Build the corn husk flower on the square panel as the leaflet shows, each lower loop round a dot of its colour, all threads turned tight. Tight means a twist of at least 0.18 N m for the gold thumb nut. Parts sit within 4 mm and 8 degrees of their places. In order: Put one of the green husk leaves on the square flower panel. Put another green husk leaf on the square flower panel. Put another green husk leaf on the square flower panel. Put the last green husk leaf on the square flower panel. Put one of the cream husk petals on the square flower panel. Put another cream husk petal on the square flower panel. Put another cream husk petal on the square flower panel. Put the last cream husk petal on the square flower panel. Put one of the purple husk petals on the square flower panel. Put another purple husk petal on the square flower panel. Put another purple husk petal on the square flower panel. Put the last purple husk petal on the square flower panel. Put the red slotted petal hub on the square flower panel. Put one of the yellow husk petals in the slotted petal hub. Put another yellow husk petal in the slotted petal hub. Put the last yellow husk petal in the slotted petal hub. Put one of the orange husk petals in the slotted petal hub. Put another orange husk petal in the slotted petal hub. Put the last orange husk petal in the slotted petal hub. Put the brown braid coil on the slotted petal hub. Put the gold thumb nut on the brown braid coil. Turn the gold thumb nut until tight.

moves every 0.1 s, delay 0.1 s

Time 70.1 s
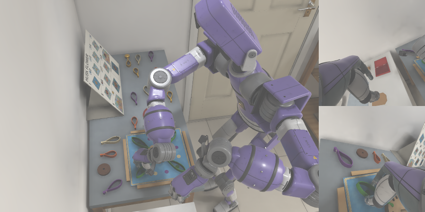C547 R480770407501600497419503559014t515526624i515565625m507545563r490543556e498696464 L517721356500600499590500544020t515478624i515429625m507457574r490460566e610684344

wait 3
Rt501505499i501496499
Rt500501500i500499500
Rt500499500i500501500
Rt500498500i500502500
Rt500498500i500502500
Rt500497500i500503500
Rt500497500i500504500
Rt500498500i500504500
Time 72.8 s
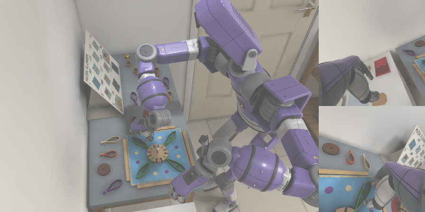C547 R477760445505600507412501547024t515520625i515574625m506543574r490540566e484687499 L517721356500600500590500544020t515478624i515429625m507457574r490460566e611684344

R494499562506493497500
R495500562506493497500
R495500562506494498500
R495500562506494498500
R494499562506493498500
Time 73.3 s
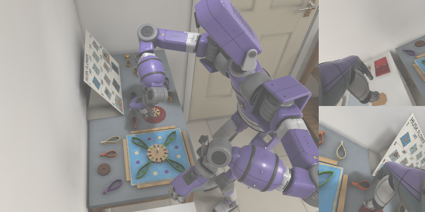C547 R474760479508598517407501535024t515520625i515574625m506543574r490540566e486684531 L517721356500600500590500544020t515478624i515429625m507457574r490460566e611684344

R495500561506493499500
R495500561506494499500
R495500560505494499500
R495501561505493499500e552517553
R495501562506493499500
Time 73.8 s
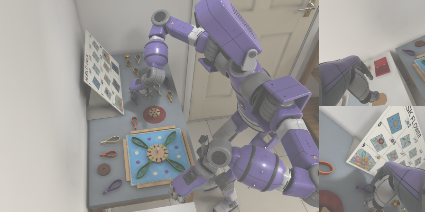C547 R471759513508596528403501524024t515520625i515574625m506543574r490540566e504685563 L517721356500600500590500544020t515478624i515429625m507457574r490460566e611684344

R496501562506494500500
R495501561506493500500
R495501560506493500500
R496501560506494500500
R496502561506493500500e546505512
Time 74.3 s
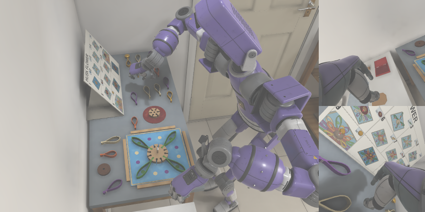C547 R469760543505592538401501512024t515520625i515574625m506543574r490540566e535692583 L517721356500600500590500544020t515478624i515429625m507457574r490460566e610684344

R495502561505493500500e541502509
R495501562505493501500e536499506
R496501562506493501500e528497504
R496501562506493501500e522498502
R496502561505494501500e515495501
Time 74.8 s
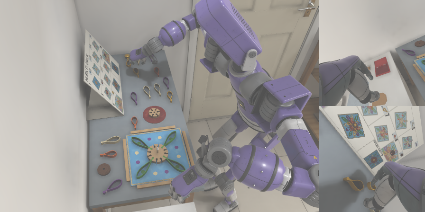C547 R466761580499588548400500498024t515520625i515574625m506543574r490540566e556693587 L517721356500600500590500544020t515478624i515429625m507457574r490460566e610684344

R496504550504495501500e508495501
R497508536504496501500e501498500
R498508520e499501500
R499504508501499500500
hold
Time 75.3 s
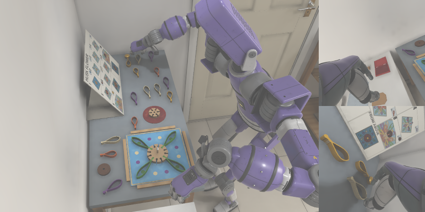C547 R464763604494584554401500490024t515520625i515574625m506543574r490540566e559691587 L517721356500600500590500544020t515478624i515429625m507457574r490460566e610684344

hold
hold
hold
R501509500
R501518500t500503500i500498500
R500520499t500505500i500496500
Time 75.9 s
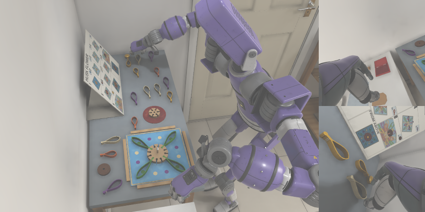C547 R465765604494584554401500489024t515520625i515574625m506543574r490540566e558692587 L517721356500600500590500544020t515478624i515429625m507457574r490460566e610684344

R499517499t500505500i500496500
R500510500t500505500i500496500
R500503500t500505500i500496500
Ri500496500
Rt500501500i500498500
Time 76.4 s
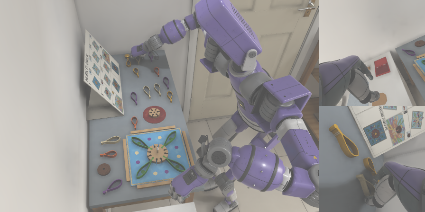C547 R464772604494584554401500489016t515526625i515570625m506543574r490540566e556694587 L517721356500600499590500544020t515478624i515429625m507457574r490460566e610684344

Rt500505498i500494498m500500499r500500498
Rt501508498i501492498m500500497r500500497
R500498500
R501488500t501509498i501492499m500500497r500500497e506499501
R502478496500501500500m500500497r500500497
R505476480501505500500m500500497
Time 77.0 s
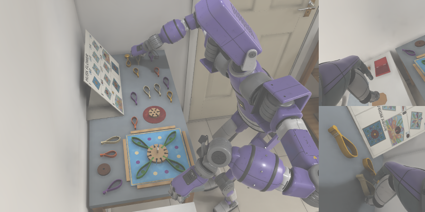C547 R464770604494584554401500489014t515527624i515569625m506543571r490540563e557694587 L517721356500600500590500544020t515478624i515429625m507457574r490460566e610684344

R510479463502510500500m500500497r500500497
R513486450502514500500e494507499 Le501500500
R514492444502517500500m500500497r500501497e479507498
R515495441503518500500
R515496441503517499500m500500497r500501498
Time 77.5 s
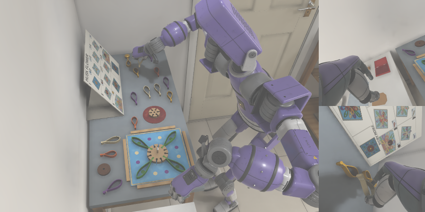C547 R470760584505582556400499509014t515528624i515569626m506544567r490541559e556694587 L517720356500600499590500544020t515478624i515429625m507457574r490460566e610684344

R516496441503517499500e437490486
R516496441503517498500
R516497440502518498500i501491498m500501499r500501499
R516497440502518498500
R516498441502517498500e431488448
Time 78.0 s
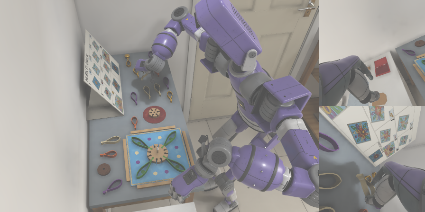C547 R480758552524580556408499540014t515528624i515569626m506544564r490542556e523691578 L517721356500600499590500544020t515478624i515429625m507457574r490460566e610684344

R516497441502517498500e434479436
R514494444503517498500e445476433
R515496444503518498500e457484433
R516497441502518498500e466490432
R516498441502518497500e475489432
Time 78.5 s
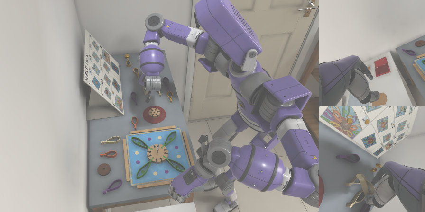C547 R488757524540577550423500563014t515528624i515569625m506545563r490542556e492682546 L517721356500600499590500544020t515478624i515429625m507457574r490460566e610684344

R516498442502518497500e483492436
R516498442501517498500e490492439
R516499442500517498500e495496444
R516500442501518498500e498506450 Le500504499
R516500441501518498500e501510453
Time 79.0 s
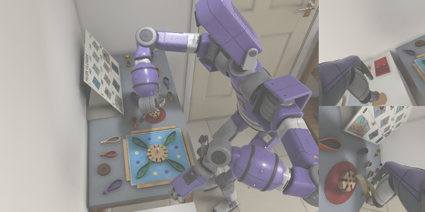C547 R498755489558573535449499586014t515528624i515569625m506545563r490542556e484679512 L517721356500600499590500544020t515478624i515429625m507457574r490460566e611683345

R517500443500518498500
R517499442500518498500
R517501443500517497500
R516501442500517497500
R517501443500518498500
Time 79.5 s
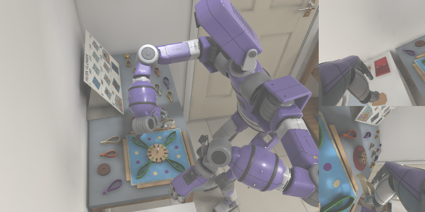C547 R508755457570570516479499598014t515528624i515569625m506545563r490542556e486686489 L517721356500600499590500544020t515478624i515429625m507457574r490460566e610684344

R517503445500517498500t500507499r500501500e515513464
R516506448499516498500
R511513462499512499500
R506518478499507499500
R503515490
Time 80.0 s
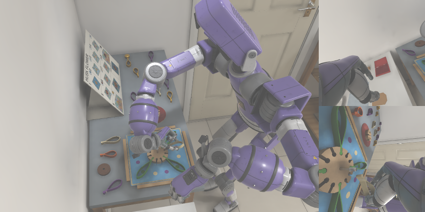C547 R516757429574567496507499600015t515527625i515568625m506545563r490543556e494694471 L517721356500600499590500544020t515478624i515429625m507457574r490460566e610684344

hold
R499501500500501501500
hold
hold
R500501499500501501500
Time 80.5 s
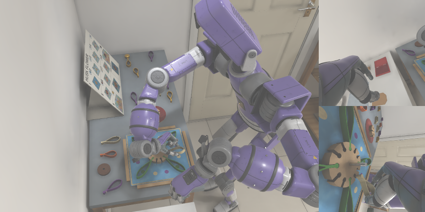C547 R517761427574567493510499600015t515527625i515568625m506545563r490543556e495698469 L517721356500600499590500544020t515478624i515429625m507457574r490460566e610684344

R500503499501502502500
R499504500
R499504500
R499504500
R499503500500500502500
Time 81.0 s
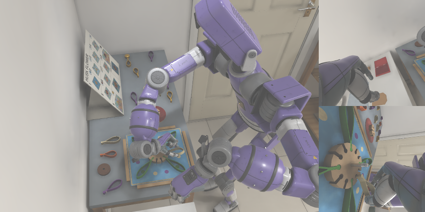C547 R517763426573568492512499599015t515527625i515568625m506545563r490543556e495698468 L517721356500600499590500544020t515478624i515429625m507457574r490460566e610684344

R501504500501500506500
R503506500501500511500
R504507499501500512500
R503508500501500511500
R503508500501500509500e500500500
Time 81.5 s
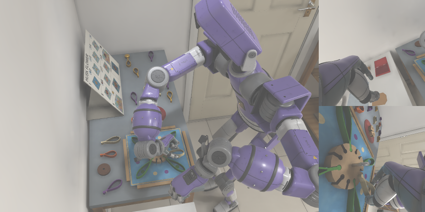C547 R517766426563577493512499599015t515527625i515568625m506545563r490543556e495696468 L517721356500600499590500544020t515478624i515429625m507457574r490460566e610684344

R502508500501500507500e500505502
R501507500e501505500
R500506500500500501500
R500503499
hold
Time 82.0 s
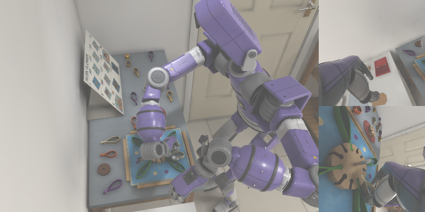C547 R517770426555583494512499599015t515527625i515568625m506545563r490543556e496697468 L517721356500600499590500544020t515478624i515429625m507457574r490460566e610684344

R500500500
hold
Rt500507499i501494499
Rt500502500i500498500
Rt500499500i500501500
Rt500498500i500501500
Rt500498500i500502500
Rt500498500i500502500
Rt500496500i500504500
Rt500496500i500502500m500499504r500499503
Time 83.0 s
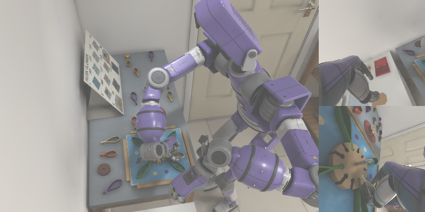C547 R517771426555583494512499599018t515525625i515571626m506545563r490543556e496697468 L517721356500600499590500544020t515478624i515429625m507457574r490460566e610684344

Rm500499506r500498506
Rm500500506r500498506
Rm500500504
R500496500
R500492500
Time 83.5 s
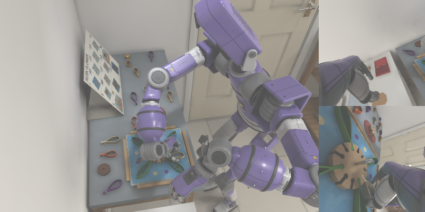C547 R518771426555583494512499599022t514521625i515573626m506544569r490541562e496697468 L517721356500600499590500544020t515478624i515429625m507457574r490460566e610684344

R500487500m500500502r500499501
R500483501t501499500i500501500r500499503
R499483508500502501500m500500502
R496484517500505503500m500500502
R493490534501510505500m500500502r500500501
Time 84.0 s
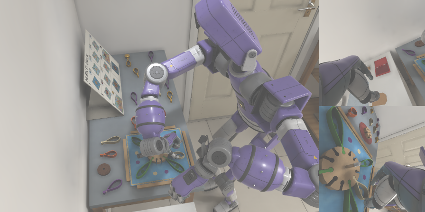C547 R517763428554584494513499599024t515520625i515574626m506543572r490540565e493692471 L517721356500600500590500544020t515478624i515429625m507457574r490460566e610684344

R490494551502515507500r500500501
R489496560503518508500e481478564
R489497562503518508500
R489498560504517507500
R488498561505518507500
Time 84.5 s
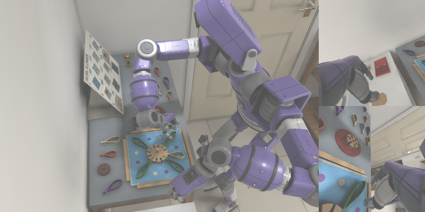C547 R512760453539590483539500592024t515520625i515574626m506543574r490540566e484682500 L517720356500600500590500544020t515478624i515429625m507457574r490460566e611684344

R488498561505518507500
R489499560505517507500e512499565
R489500558506517507500e518509566
R489500559507518506500m500500501e525512566
R488500560508518506500
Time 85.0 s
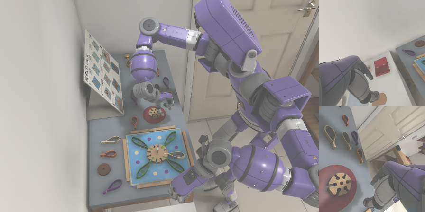C547 R505759485520596481567500574024t515520625i515574626m506543574r490540566e489680537 L517721356500600500590500544020t515478624i515429625m507457574r490460566e610685344

R488502560508518506500e534512553
R489503558508517505500
R488502560509518505500
R488502558509517504500
R488503555509516504500
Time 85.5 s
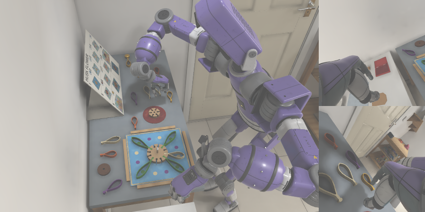C547 R500760515507599488586500550024t515520625i515574626m506543574r490540566e508686566 L517721356500600500590500544020t515478624i515429625m507457574r490460566e611684344

R491506542507512503500
R494509528505508501500
R497507513503504500500
R498503505
hold
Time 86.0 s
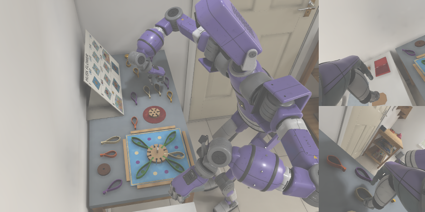C547 R495763537501600499596500529024t515520625i515574626m506543574r490540566e519689575 L517721356500600500590500544020t515478624i515429625m507457574r490460566e611684344

hold
R500509499
R500518499t500504500i500496500
R500521500t500506500i500494500
R499517500t500506500i500494500
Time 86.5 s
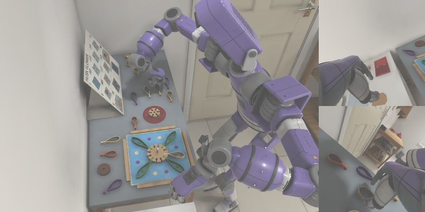C547 R495767538501600500596499529023t515521625i515574626m506543574r490540566e517689574 L517721356500600499590500544020t515478624i515429625m507457574r490460566e610684344

R500509500t500506500i500494500
R500503500t500506500
Rt500504499i501495499m500500499
Rt500508497i501491497m500500497r500500497
Rt500509497i501490497
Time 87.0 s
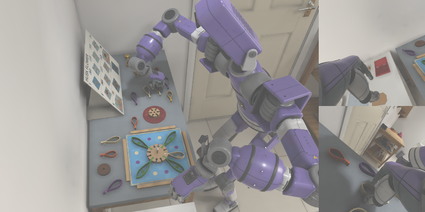C547 R495772538501600500596500529015t515526625i515569626m506543574r490540566e515690572 L517721356500600499590500544020t515478624i515429625m507457574r490460566e610684344

Rt501511498i501490498m500500497r500500497
R500498500t501511498m500500497r500500497
R500487500m500500497r500500497
R500475499t501510498m500500497
R500464498500499500500m500500497r500501497
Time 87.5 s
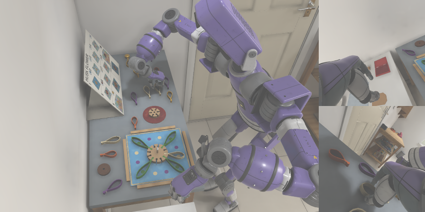C547 R495770538501600500596500529014t515527625i515568626m506543569r490540561e516689573 L517721356500600500590500544020t515478624i515429625m507457574r490460566e610684344

R500460493501496500500
R500468476502486501500m500500497r500501497
R500479459503475501500
R500486448503469501500
R500490446502469501500m500501498r500501499
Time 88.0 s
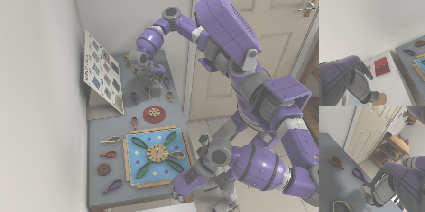C547 R494753528499600502588500548014t515527625i515568626m506543565r490541557e512687570 L517720356500600499590500544020t515478624i515429625m507457574r490460566e610684344

R501492447502468501500
R501492447502468502500e462486443
R501492445501468502500e467478437
R501493447501469502500e476474436
R500494448500468503500e484474436
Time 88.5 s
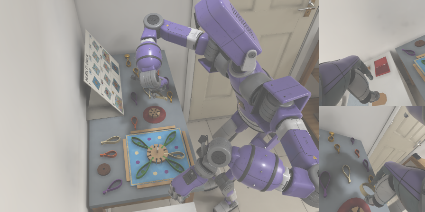C547 R494748501494600504550499587014t515527625i515568626m506544563r490542556e490679541 L517721356500600499590500544020t515478624i515429625m507457574r490460566e610684344

R500495448500468503500e491477437
R501496448500468503500e497480441
R500496448499468503500e502486445
R500498448499468502500e504491453
R500498448498469503500e509487455
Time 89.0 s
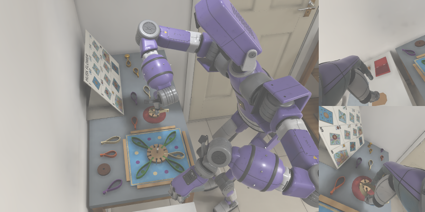C547 R494746472487599500491499600014t515527625i515568626m506544563r490542556e486668506 L517721356500600499590500544020t515478624i515429625m507457574r490460566e610684344

R500500448498468503500e512486458
R500501447498467503500
R500501448497468502500
R499502448497468502500
R499502448497468502500
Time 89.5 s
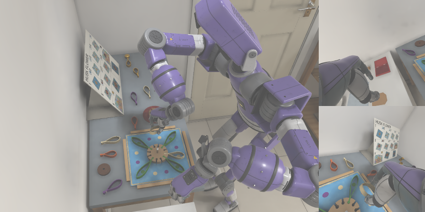C547 R494745440486598488431499573014t515527625i515568626m506544563r490542556e491663485 L517721356500600499590500544020t515478624i515429625m507457574r490460566e610684344

R499503448496468502500
R498506449496468501500
R498511454496471500500
R499520468497480500500e495524496
R499527483498489500500e492533498
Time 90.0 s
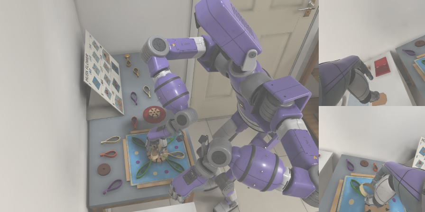C547 R494748412494597478402499522014t515527625i515568626m506544563r490542556e494666477 L517721356500600499590500544020t515478624i515429625m507457574r490460566e610684344

R498529492498494500500e493534501
R498524495498497500500e494530503
R499515498
hold
hold
